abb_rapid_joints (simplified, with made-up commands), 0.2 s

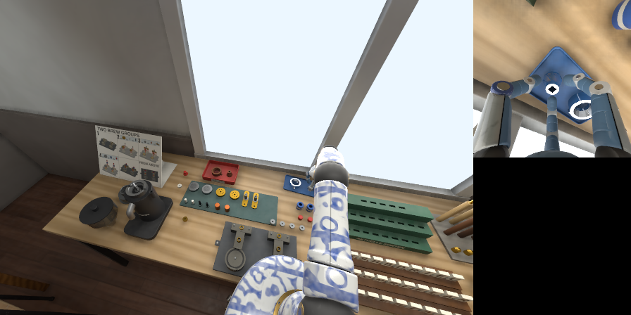R joints 3 75 -18 49 20 58 -115, 674 -110 38, 0 -1 -100, -11 99 -1, 41, tips 0 -29 147, 25 15 146, -25 14 146. Torso joints 580. Base. Camera 19 170 846, 68 16 -72, 23 -97 0
MoveAbsJ [2.9,75.3,-17.6,49.0,19.6,58.0,-114.7], v10, fine, tool0;
g_MoveTo 41.5;
Set_thumb [0.0,-28.6,146.6];
Set_index [24.8,14.7,146.4];
Set_middle [-24.9,14.4,146.5];
Set_torso [579.7];
Set_base [0.0,0.0,0.0];

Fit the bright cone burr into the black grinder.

g_MoveTo 40.6;
Set_thumb [0.0,-27.2,146.6];
Set_index [23.9,14.2,146.4];
Set_middle [-23.9,14.0,146.5];
Set_base [0.0,0.1,0.0];
